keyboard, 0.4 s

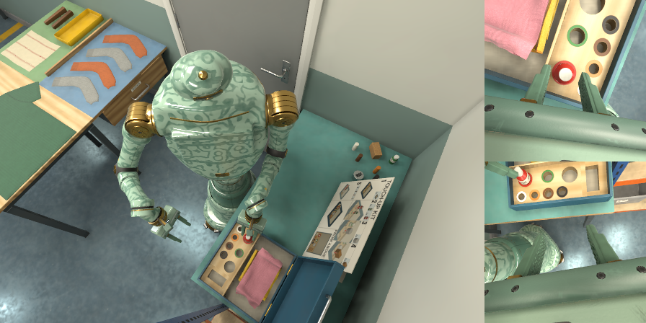R -298 1069 217, 48 85 -23, -43 0 -90, 60. L -42 1192 225, -18 90 -40, -91 1 42, 42. Base. Camera 1288, -5 90 44, 100 6 0

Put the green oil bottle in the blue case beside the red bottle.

L> d57 r16 w21 k1 q12
